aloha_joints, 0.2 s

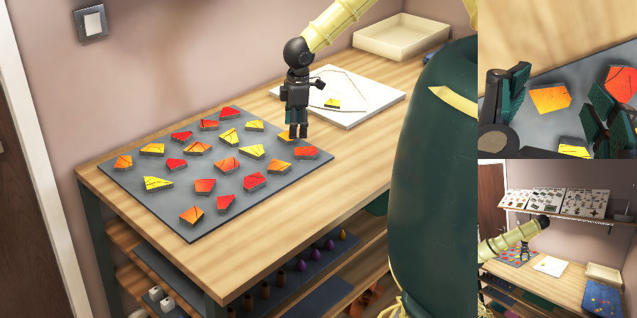R joints 126 36 37 118 -74 -52 14, 644 -183 56, 0 1 -100, -75 66 1, 74. Torso joints 595. Base. Camera -217 861 855, 60 -57 -56, -70 -71 -3
[2.199, 0.636, 0.643, 2.063, -1.300, -0.906, 0.242, 0.66, 0.595, 0.000, 0.000, 0.000]

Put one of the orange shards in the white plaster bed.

[2.182, 0.633, 0.632, 2.052, -1.312, -0.890, 0.239, 0.66, 0.595, 0.000, 0.000, 0.000]
